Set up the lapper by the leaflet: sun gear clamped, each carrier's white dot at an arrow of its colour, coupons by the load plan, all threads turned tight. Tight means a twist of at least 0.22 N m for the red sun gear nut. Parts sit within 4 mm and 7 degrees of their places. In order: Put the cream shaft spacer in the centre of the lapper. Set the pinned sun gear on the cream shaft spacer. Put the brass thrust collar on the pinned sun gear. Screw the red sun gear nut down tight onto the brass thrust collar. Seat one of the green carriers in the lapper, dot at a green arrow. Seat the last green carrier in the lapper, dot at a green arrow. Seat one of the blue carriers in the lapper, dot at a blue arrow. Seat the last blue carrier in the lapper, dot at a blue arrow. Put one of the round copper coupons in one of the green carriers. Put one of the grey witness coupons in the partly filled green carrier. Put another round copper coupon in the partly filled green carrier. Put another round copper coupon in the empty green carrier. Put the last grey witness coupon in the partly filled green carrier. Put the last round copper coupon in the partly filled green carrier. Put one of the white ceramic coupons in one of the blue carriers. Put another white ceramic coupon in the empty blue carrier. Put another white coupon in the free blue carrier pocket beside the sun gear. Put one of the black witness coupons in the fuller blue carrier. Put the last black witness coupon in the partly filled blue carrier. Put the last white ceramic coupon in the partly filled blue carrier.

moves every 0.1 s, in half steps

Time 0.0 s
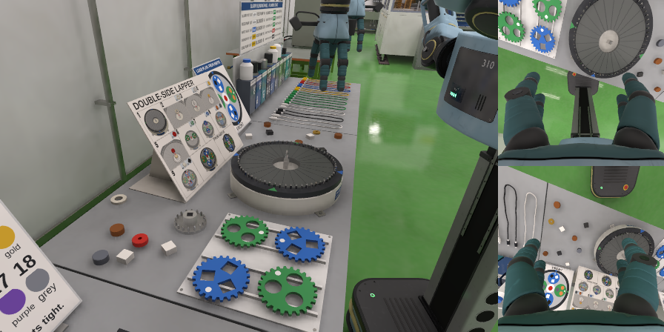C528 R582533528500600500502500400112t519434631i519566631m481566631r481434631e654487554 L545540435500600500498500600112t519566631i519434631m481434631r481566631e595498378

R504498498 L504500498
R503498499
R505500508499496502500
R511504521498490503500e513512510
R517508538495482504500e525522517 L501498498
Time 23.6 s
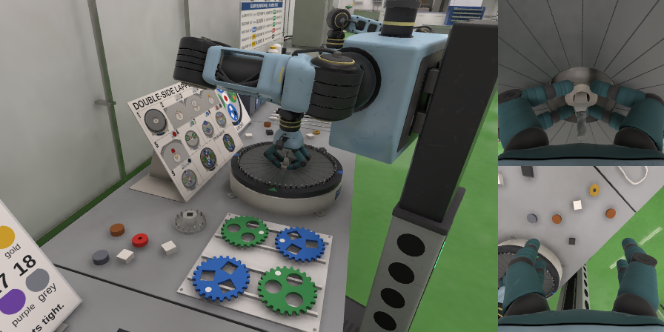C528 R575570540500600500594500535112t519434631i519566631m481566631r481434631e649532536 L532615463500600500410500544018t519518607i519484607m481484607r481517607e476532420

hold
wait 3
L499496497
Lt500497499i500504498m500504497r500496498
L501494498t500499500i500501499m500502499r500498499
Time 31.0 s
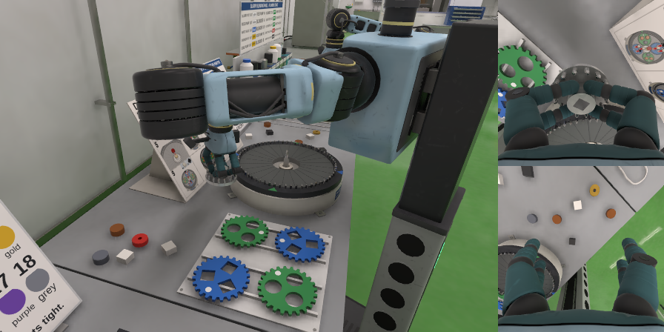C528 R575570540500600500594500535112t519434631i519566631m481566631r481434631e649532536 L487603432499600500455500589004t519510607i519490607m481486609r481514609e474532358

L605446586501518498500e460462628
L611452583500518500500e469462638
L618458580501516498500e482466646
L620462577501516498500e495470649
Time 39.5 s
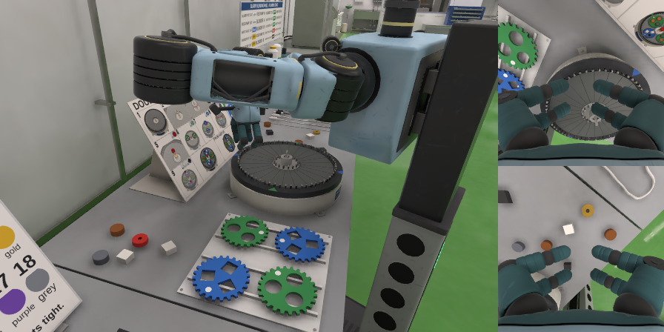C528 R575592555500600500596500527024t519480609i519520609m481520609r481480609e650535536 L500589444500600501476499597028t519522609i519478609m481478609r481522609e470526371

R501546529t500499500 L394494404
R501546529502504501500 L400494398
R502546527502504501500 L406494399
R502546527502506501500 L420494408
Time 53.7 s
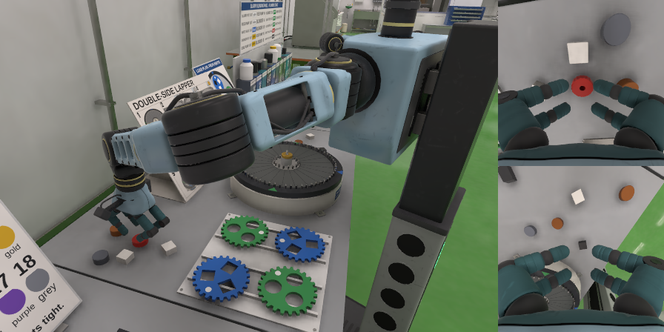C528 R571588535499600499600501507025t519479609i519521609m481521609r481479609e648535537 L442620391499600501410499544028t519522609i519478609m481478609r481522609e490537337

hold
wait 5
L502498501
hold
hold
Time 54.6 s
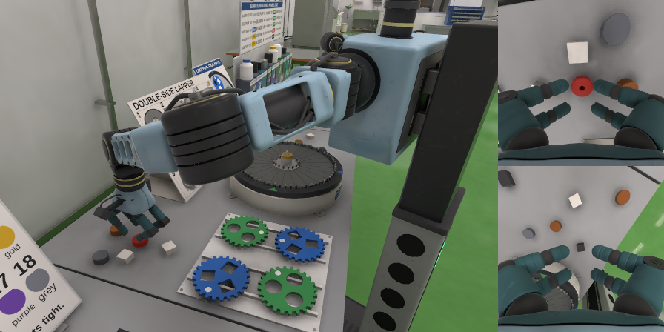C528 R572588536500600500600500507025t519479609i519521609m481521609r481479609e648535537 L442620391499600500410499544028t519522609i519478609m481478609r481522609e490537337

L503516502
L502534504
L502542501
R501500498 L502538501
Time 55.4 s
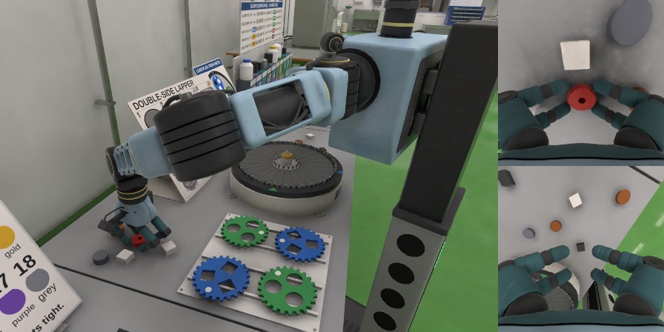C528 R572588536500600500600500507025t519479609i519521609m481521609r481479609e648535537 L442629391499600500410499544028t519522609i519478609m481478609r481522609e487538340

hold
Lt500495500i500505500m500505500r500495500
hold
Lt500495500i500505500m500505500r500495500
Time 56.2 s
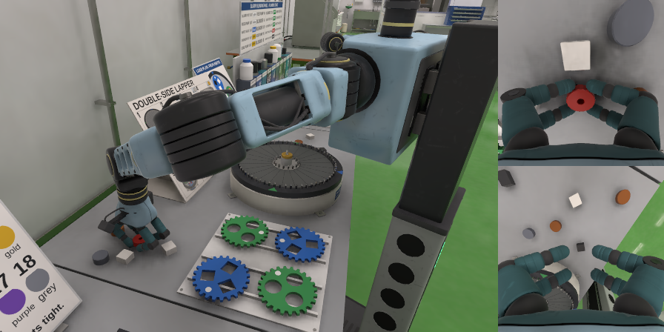C528 R572588536500600500600500507025t519479609i519521609m481521609r481479609e648535537 L442629391499600500410499544012t519513610i519486610m481486609r481514610e487538340

Lt500499498i500503497m500503497r500497497
L502496501t500498497i500505496m500504496r500495496
L502480501500498500500i500504497m500504497r500496497
L508462507t500498499
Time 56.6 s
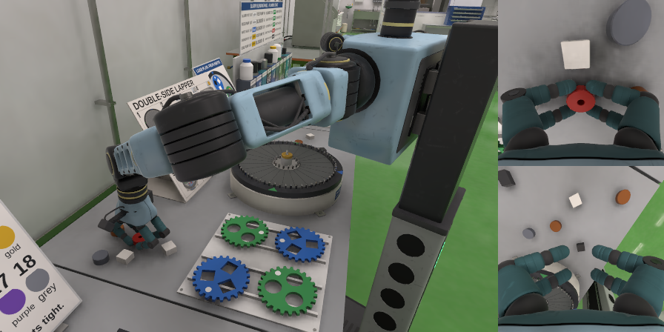C528 R572588536500600500600500507025t519479609i519521609m481521609r481479609e648535537 L442627392499600500410499543011t519513608i519487608m481486608r481514608e487538340

L526446527500492500500m500503499
L545440553500486500500
L563440573500480500500
L572442585501478498500
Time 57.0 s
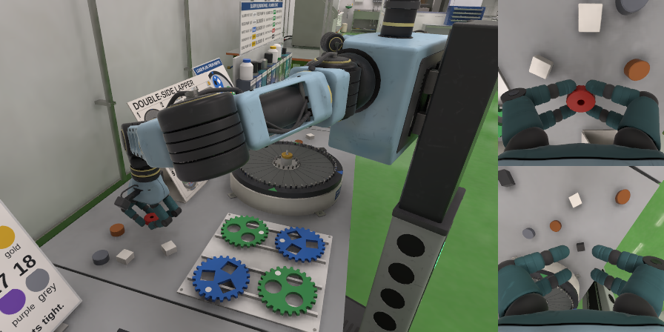C528 R572588536500600500600500507025t519479609i519521609m481521609r481479609e648535537 L448619398499600500407499538010t519513608i519487608m481487608r481514608e488537339

L578444591501476498500
L579444594501476498500
L581446595501476498500e461490542
Re500498500 L581446595501476498500e456484553
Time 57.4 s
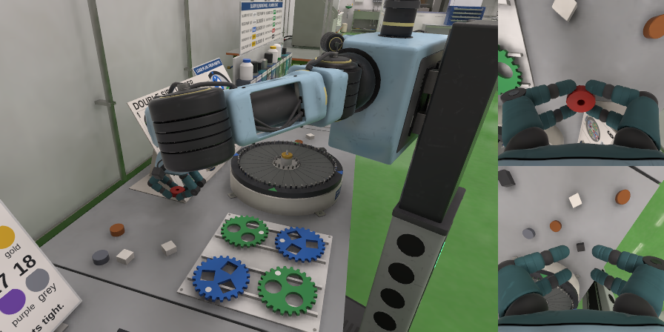C528 R572588536500600500600500507025t519479609i519521609m481521609r481479609e648535537 L462609416499600501403499523010t519513608i519487608m481487608r481514608e485537343

L583446594501476498500e454482565
L582448593499476497500e452478572
L575452585501478498500
L564460571501480498500
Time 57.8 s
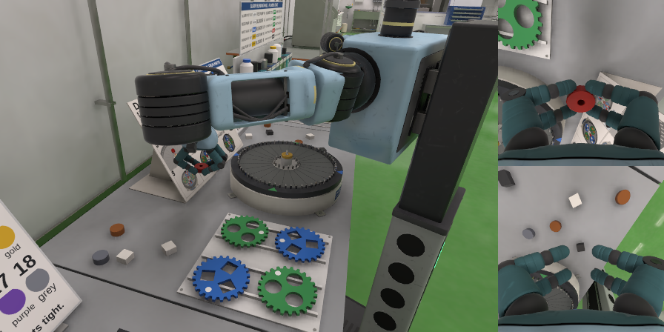C528 R572588536500600500600500507025t519479609i519521609m481521609r481479609e648535537 L473602429499600500401499511009t519512608i519487608m481488608r481514608e477533353

L544472547
Lm500501499
L509494508
hold
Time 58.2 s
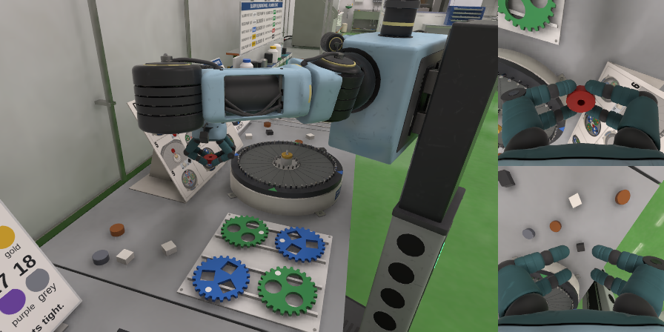C528 R572588536500600499600500507025t519479609i519521609m481521609r481479609e648535537 L478598435499600501400499506009t519512607i519487608m481488607r481513608e474532359

hold
hold
B499498503
B494494514
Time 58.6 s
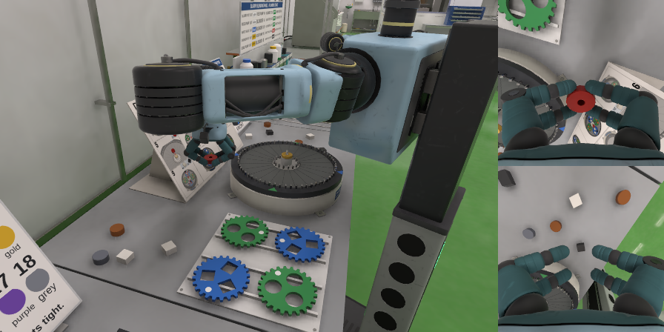C528 R571588536500600499600500508025t519479609i519521609m481521609r481479609e648535537 L479598435500600501400500505009t519512607i519487608m481488607r481513608e474532359

B488487528
B483480542
B479475554
B475470563
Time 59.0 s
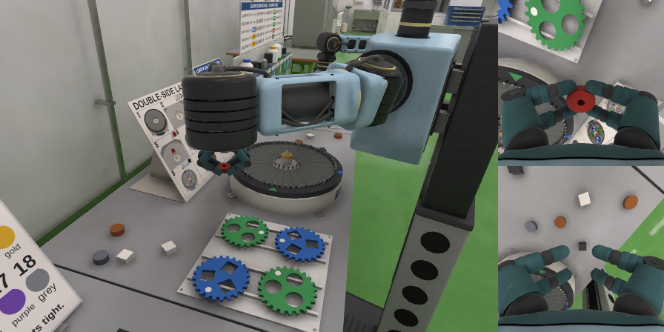C528 R568588535500600500598500519025t519479609i519521609m481521609r481479609e645535545 L488598423500600501400500494009t519512607i519487608m481488607r481513608e493532347

B473467569
B472465572
B472466572
B473467569
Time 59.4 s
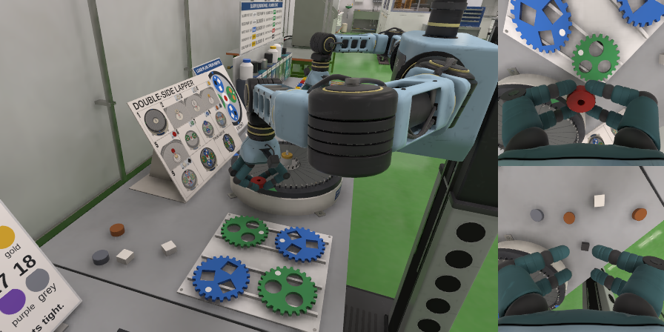C528 R563588533500600499592500539025t519479609i519521609m481521609r481479609e635535559 L508598407499600501404500473009t519512607i519487608m481488607r481513608e529532334

Lr500496498 B476471562
B479475552
B484481540
Lr500497498 B490488526
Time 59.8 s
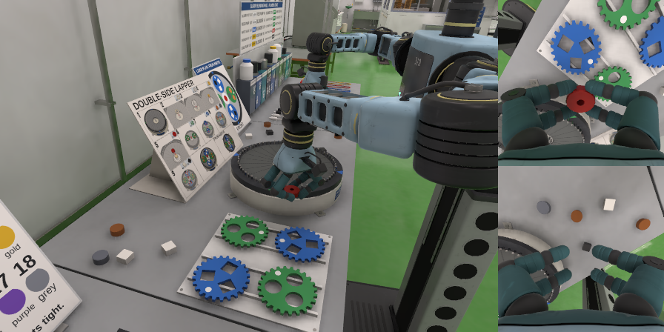C528 R560588531500600499584501555025t519479609i519521609m481521609r481479609e626535568 L527598397499600501410499457009t519512607i519487608m481488607r481513608e558532329

B496495511
hold
hold
hold
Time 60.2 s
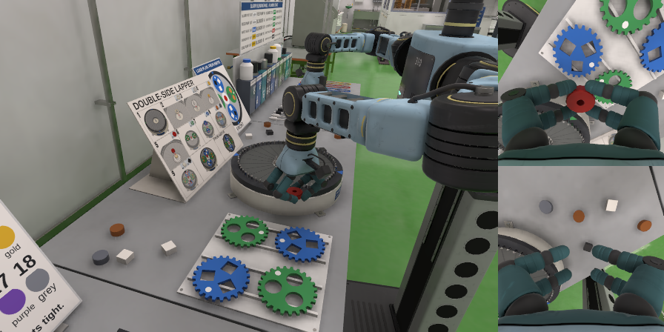C528 R559588530500600499583500555025t519479609i519521609m481521609r481479609e625535569 L527599396500600501410500456009t519512607i519487608m481488607r481513608e562532328

Lm500500501
hold
hold
hold
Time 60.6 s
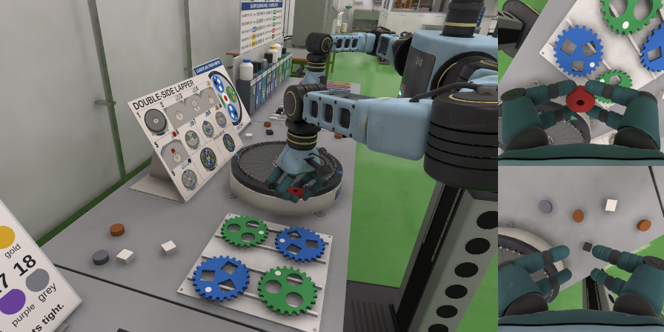C528 R559588530500600499583500555025t519479609i519521609m481521609r481479609e626535569 L528598396499600501410500456009t519512607i519487608m481488608r481513608e562532328

L503496530500494500500m500501499
L505492561498490499500
L507488593498484499500
L506484614498480499500t500499500
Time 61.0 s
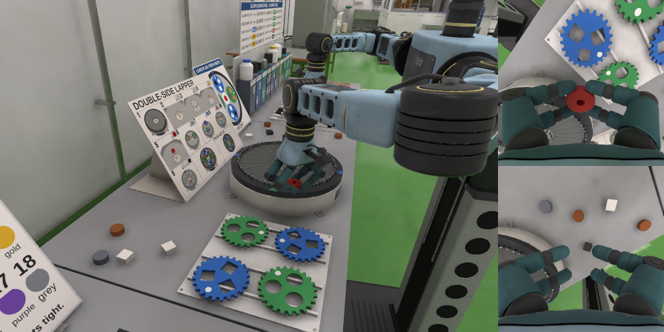C528 R559588530500600500583500555025t519479609i519521609m481521609r481479609e625535569 L528597406500600499413500450010t519513608i519487608m481487608r481513608e555531334

L509484625500478500500
L512484628502478501500e424484606
L512484628502478501500e433486611
L512484628503478499500e443488615
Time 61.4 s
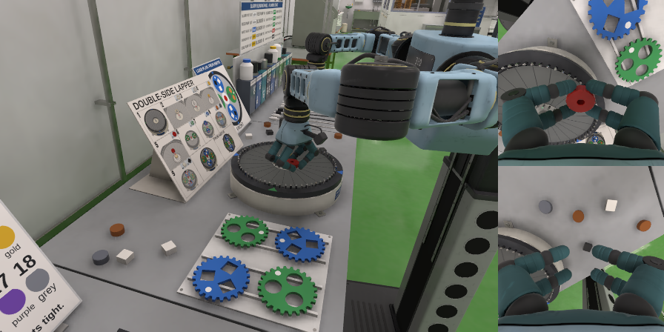C528 R559588530500600500583500555025t519479609i519521609m481521609r481479609e625535569 L529595427500600499420499440010t519513608i519487608m481486608r481513608e542529351

L512484628503478499500e452492618
L512486628503478499500e462494622
L510490627502478501500e472494621
L511496626503478502500
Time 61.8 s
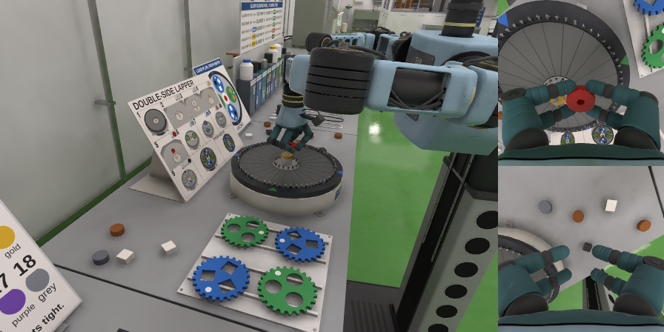C528 R559588530500600500583500555025t519479609i519521609m481521609r481479609e626535569 L531593446501600499427500432010t519513608i519487608m481486608r481513608e535527371

L509508613503480502500
L508520591503484502500
L505532557
L502538527502494501500
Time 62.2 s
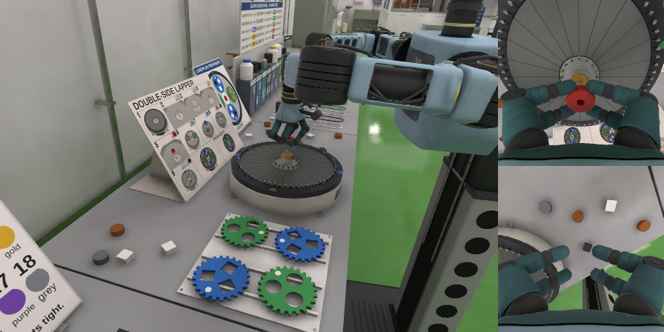C528 R559588531500600499583500555025t519479609i519521609m481521609r481479609e626535569 L532596462500600499434500425010t519513608i519487608m481486608r481513608e533529387

L500530507
hold
L501506498502500501500
hold
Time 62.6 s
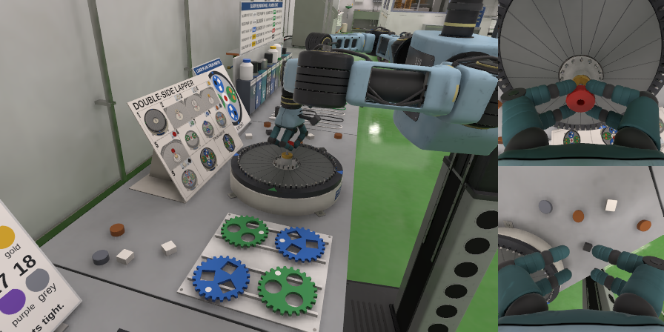C528 R559588530500600499583500555025t519479609i519521609m481521609r481479609e626535569 L532599463500600499435500424010t519513608i519487608m481486608r481513608e533531388

hold
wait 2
Li500502499m500503498r500498499
L500498496
L501498494
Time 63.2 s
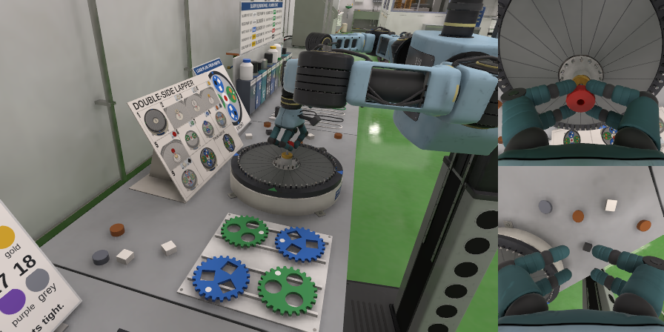C528 R559588530500600499583500555025t519479609i519521609m481521609r481479609e626535569 L531599463500600500435500424010t519513608i519487608m481487608r481513608e533531388

hold
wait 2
L501500498
L501502498
L501504498
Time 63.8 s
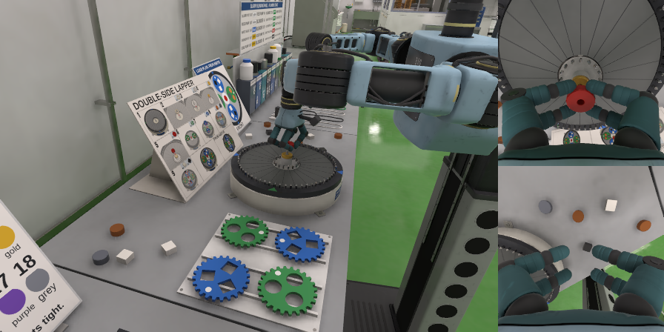C528 R559588530500600499583500555025t519479609i519521609m481521609r481479609e626535569 L531599463500600500435500424010t519513608i519487608m481487608r481513608e533531388

L501506498
L501508498
L503510499
L503512499
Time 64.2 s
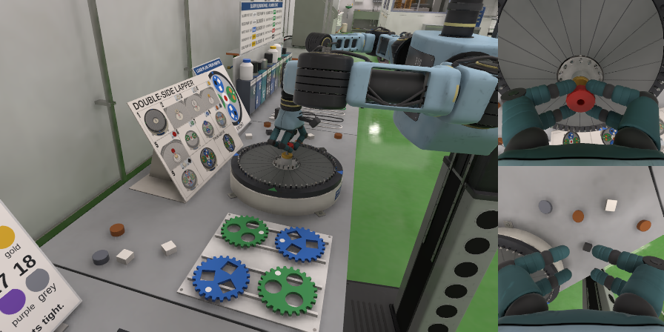C528 R559588530500600499583500555025t519479609i519521609m481521609r481479609e626535569 L531601463500600500435500424010t519513608i519487608m481487608r481513608e533531388

L504512498
L502512497
L502512497
L501510498
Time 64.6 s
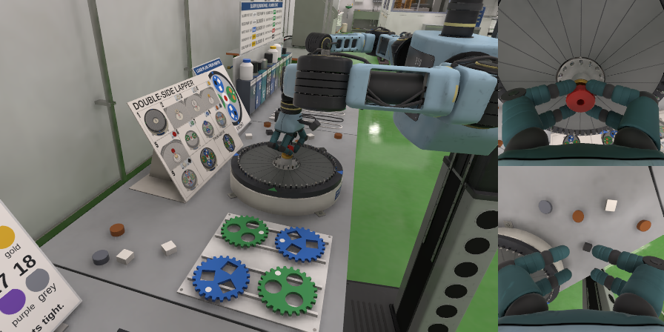C528 R559588530500600499583500555025t519479609i519521609m481521609r481479609e626535569 L532603463500600500435500424010t519513608i519487608m481487608r481513608e533532388

L501508498
L502498497
hold
hold
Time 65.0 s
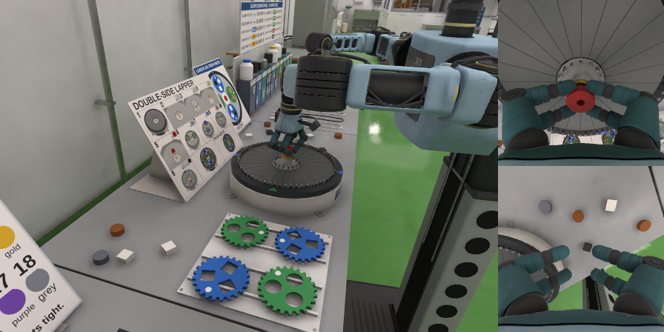C528 R559588530500600499583500555025t519479609i519521609m481521609r481479609e626535569 L532603463500600500435500424010t519513608i519487608m481487607r481513608e533533388

hold
hold
hold
L501498498500546500500
L501500498500592500500
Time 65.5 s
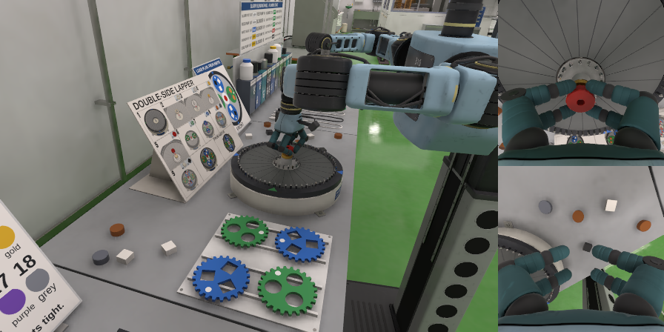C528 R559588530500600499583500555025t519479609i519521609m481521609r481479609e626535569 L532603463500600499426500432010t519513608i519487608m481486608r481513608e533532388

L501500498502628501500
L502500497502640501500
L502498497500646500500
L502498497500646500500
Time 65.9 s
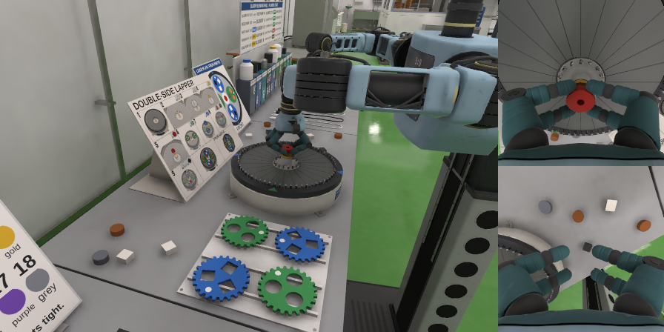C528 R559588530500600499583500555025t519479609i519521609m481521609r481479609e626535569 L532603463500600500400500504010t519513608i519487608m481486608r481513608e533533388

L502500497500648500500
L500500496500646500500
L500498496500646500500
L500498496500646500500
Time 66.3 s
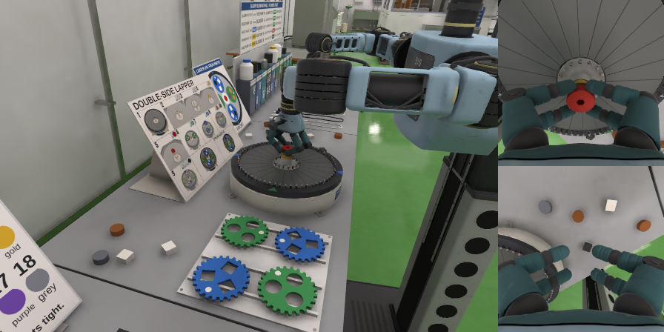C528 R559588530500600499583500555025t519479609i519521609m481521609r481479609e626535569 L532603463500600499435500576010t519513608i519487608m481486608r481513608e533534388

L500498496500648500500
L500500496500648500500
L502500497500648500500t500498498
L502498497501646498500
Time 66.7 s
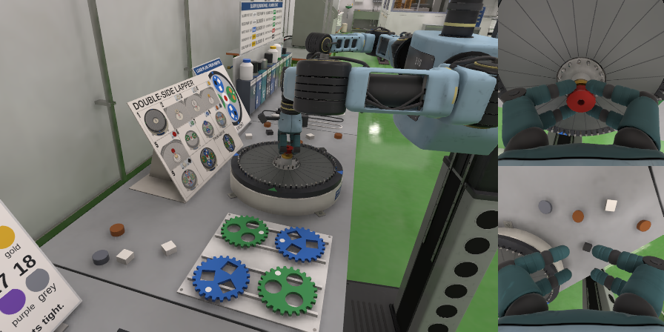C528 R559588530500600499583500555025t519479609i519521609m481521609r481479609e625535569 L532603463500600499513501599010t519513608i519487608m481487608r481513608e533534388

L502498497501646498500e500498500
L500498496501646498500
L500498496502646501500
L500498496502646501500
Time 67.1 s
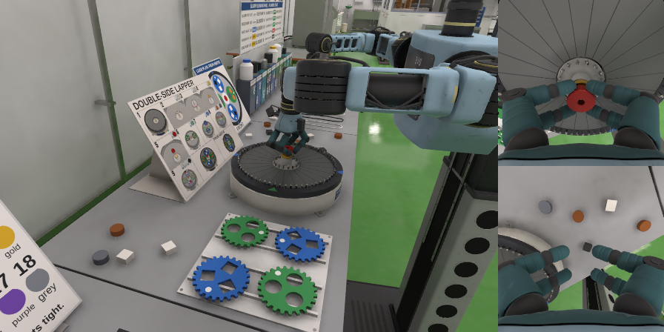C528 R559588530500600499583500555025t519479609i519521609m481521609r481479609e626535569 L532603463500600500582500558010t519513608i519487608m481487608r481513608e533534388

L500498496500648500500
L500498496500648500500
L499498497500648500500
L499498497501646498500
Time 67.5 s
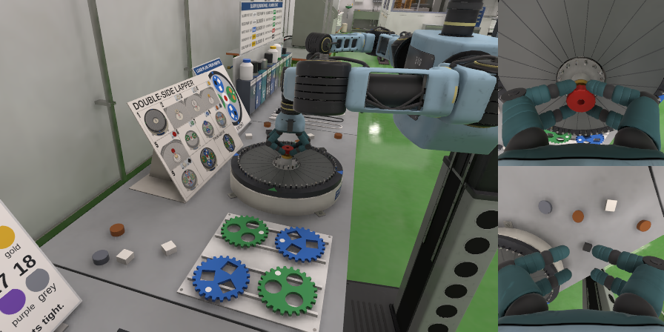C528 R559588530500600499583500555025t519479609i519521609m481521609r481479609e626535569 L532603463500600499598500478010t519513608i519487608m481487608r481513608e533534388

L499498497501646498500
L500498496501646498500
L500498496500646500500
L499498497500640500500t500499499i500502499m500502499r500498499
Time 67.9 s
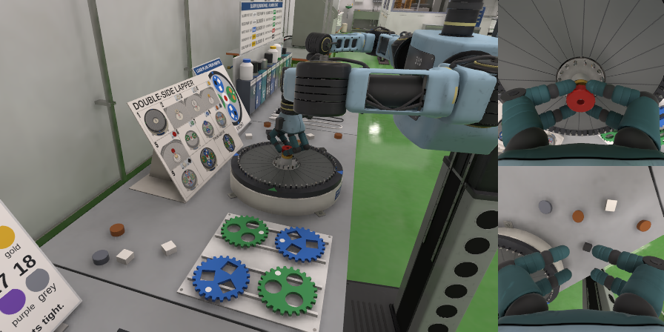C528 R559588530500600499583500555025t519479609i519521609m481521609r481479609e625535569 L532603463500600500559500419011t519513608i519486608m481487608r481513608e533535388

L501498498500602500500t500499500i500501500m500501500r500499500
L502500497500550500500t500501500i500499500m500499500r500501500
L502500497500476500500t500503500i500497500m500497500r500504500
L501500498500416500500t500505500i500495500m500495500r500506500e499496502
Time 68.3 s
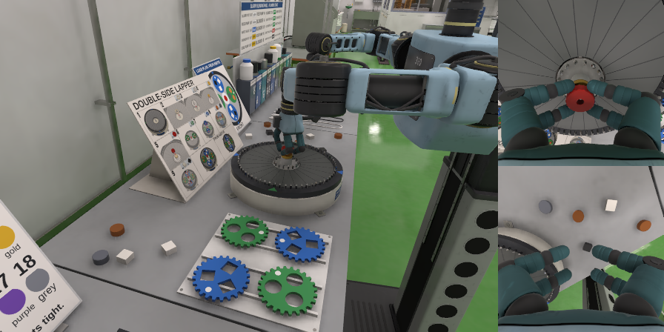C528 R559588530500600499583500555025t519479609i519521609m481521609r481479609e625535569 L532603463500600499531499405015t519515608i519484609m481484608r481515608e533535388

L501500498502378501500t500511500i500490500m500490500r500511500
L501500498502362501500t500510501i500489500m500489500r500508500
L502498497502356501500t500506501i500493501m500494501
L502498497500356500500t500501501i500498501
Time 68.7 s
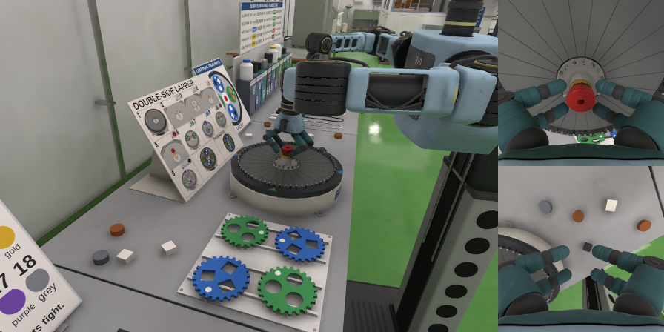C528 R559588530500600499583500555025t519479609i519521609m481521609r481479609e626535569 L532603463500600500588500453033t519525609i519475609m481475609r481524609e533534388

L501498498500356500500r500501501
Re497502501 L503500499500354500500e501496503
L503500499502354501500
L502498497502354501500
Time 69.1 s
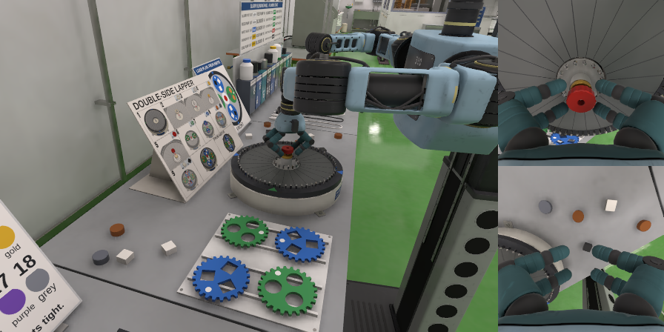C528 R559588530500600499583500555025t519479609i519521609m481521609r481479609e626535569 L532603463500600500597500522033t519524609i519475610m481475609r481525609e533534388

L502498497500354500500
L502498497500354500500
L501500498500356500500
L501500498500356500500
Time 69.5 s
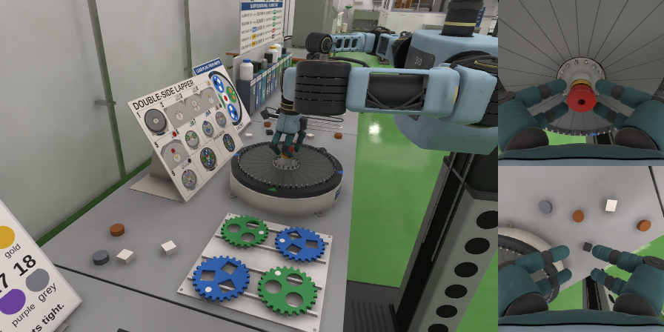C528 R559588530500600499583500555025t519479609i519521609m481521609r481479609e626535569 L532603463500600500541500591033t519524609i519475610m481475609r481525610e533534388

L501500498500356500500
L502498497500354500500
L502498497499354502500e501494505
L501498498499354502500
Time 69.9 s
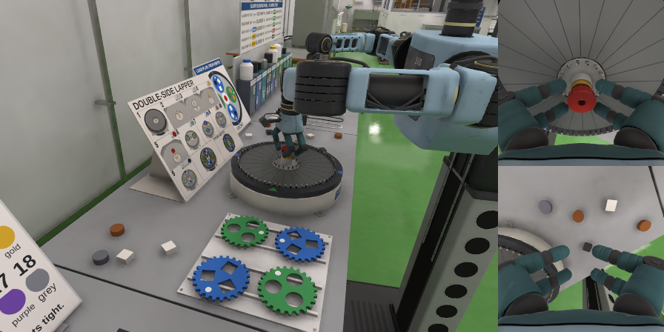C528 R559588530500600499583500555025t519479609i519521609m481521609r481479609e626535569 L532603463500600500461500592033t519524609i519475610m481475609r481525610e533534388

L503498499500354500500
L503500499500356500500
L502500497500356500500
L502500497500356500500
